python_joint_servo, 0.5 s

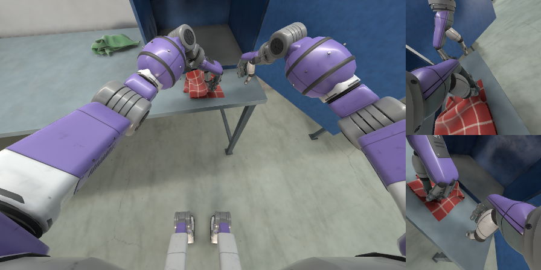R joints 82 36 -52 79 53 -62 11, 645 -176 883, 0 0 -100, 93 37 0, 30, tips 15 25 124, 21 69 125, 4 69 125, -13 69 122. L joints 86 1 -39 44 64 -73 -56, 619 -43 855, 0 -2 -100, -19 98 -2, 0, tips 14 -41 125, 23 -48 125, 4 -49 126, -13 -47 122. Torso joints 422. Base. Head 0 62. Camera 154 0 1284, 47 0 -88, 0 -100 0
right.servo_j([1.434, 0.627, -0.908, 1.379, 0.933, -1.088, 0.184])
right.gripper.move(0.030)
right.move_thumb(0.015, 0.025, 0.124)
right.move_index(0.021, 0.069, 0.125)
right.move_middle(0.004, 0.069, 0.125)
right.move_ring(-0.013, 0.069, 0.122)
left.servo_j([1.498, 0.009, -0.676, 0.772, 1.120, -1.278, -0.985])
left.gripper.move(0.000)
left.move_thumb(0.014, -0.041, 0.125)
left.move_index(0.023, -0.048, 0.125)
left.move_middle(0.004, -0.049, 0.126)
left.move_ring(-0.013, -0.047, 0.122)
torso.move(0.422)
base.move(0.000, 0.000, 0.000)
head.move(-0.001, 1.083)

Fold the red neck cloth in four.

left.servo_j([1.480, -0.020, -0.669, 0.686, 1.118, -1.209, -1.044])
left.move_thumb(0.017, -0.063, 0.116)
left.move_index(0.020, -0.037, 0.120)
left.move_middle(0.004, -0.041, 0.123)
head.move(0.000, 1.082)
